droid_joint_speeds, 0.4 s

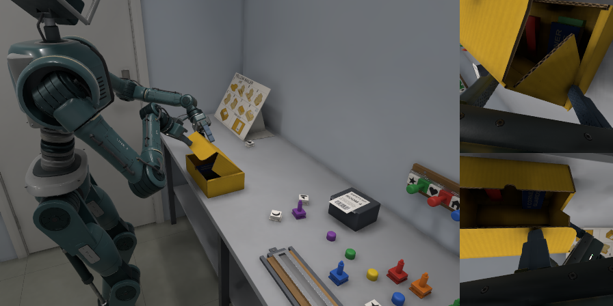R joints 34 10 -70 114 1 -89 48, 411 61 931, 65 23 -73, -42 90 -8, 0. L joints 40 43 -56 90 87 -50 28, 513 122 884, 25 -67 -70, 5 73 -68, 102. Torso joints 457. Base. Camera 198 -1086 1456, 28 85 -44, 95 -32 0

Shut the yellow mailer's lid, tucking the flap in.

[-0.12, 0.07, -0.30, -0.31, -0.85, 0.50, 0.43, 1.00, 0.00, 0.00, 0.00, 0.00, 0.00, 0.00, 0.00, 0.06, 0.000, 0.000, 0.000, 0.000]
